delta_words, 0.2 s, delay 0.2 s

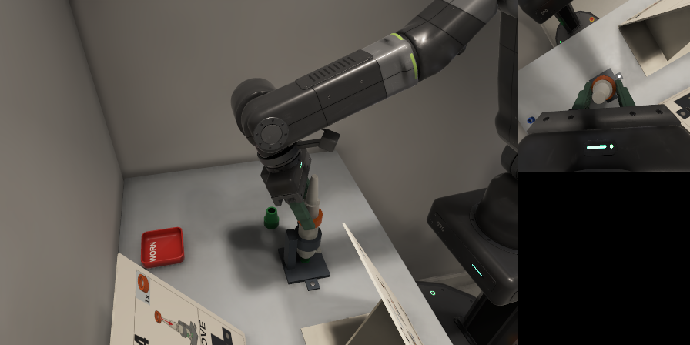R 89 504 484, 41 91 -10, -24 0 -97, 43. Camera 652, 0 65 76, 100 0 0

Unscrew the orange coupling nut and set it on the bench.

R right 2 up 2 near 1 ccw 46 close 10
